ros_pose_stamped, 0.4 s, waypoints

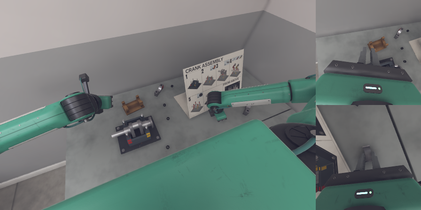R 347 -519 17, -11 -47 -88, -97 24 0, 20. L 555 52 216, 65 -27 -71, -39 -92 -1, 14. Base. Head -22 54. Camera 123 -29 684, 54 -22 -81, -37 -93 0
right_pose: {position: {x: 0.3470, y: -0.5187, z: 0.0166}, orientation: {x: 0.597, y: -0.764, z: 0.154, w: 0.194}}
right_gripper: {position: 0.0195}
left_pose: {position: {x: 0.5553, y: 0.0517, z: 0.2163}, orientation: {x: 0.906, y: -0.183, z: 0.375, w: 0.073}}
left_gripper: {position: 0.0135}
base: {forward: 0.0000, left: 0.0000, turn_left: 0.000}
head: {pan: -0.384, tilt: 0.942}

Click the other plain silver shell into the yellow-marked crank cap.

right_pose: {position: {x: 0.3437, y: -0.5610, z: 0.0622}, orientation: {x: 0.668, y: -0.702, z: 0.170, w: 0.178}}
right_gripper: {position: 0.0136}
left_pose: {position: {x: 0.5554, y: 0.0517, z: 0.2162}, orientation: {x: 0.906, y: -0.183, z: 0.375, w: 0.073}}
head: {pan: -0.385, tilt: 0.942}
